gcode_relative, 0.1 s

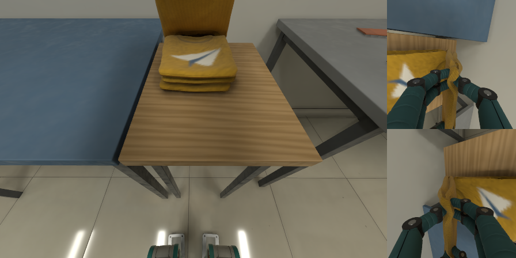R 581 -69 206, 59 1 -81, -81 0 -59, 1, tips 0 -13 146, 12 5 146, -12 5 147. L 589 59 206, 59 1 -81, 81 1 59, 0, tips 0 9 146, 12 -8 147, -12 -8 146. Base. Head 0 55. Camera 180 0 227, 57 0 -82, 0 -100 0

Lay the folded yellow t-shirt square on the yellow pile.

T1 G91 G1 X-6.8 Y0.0 Z-4.0 A0.0 B0.0 C0.0 S0.0
T2 G91 G1 X-6.8 Y-0.2 Z-3.6
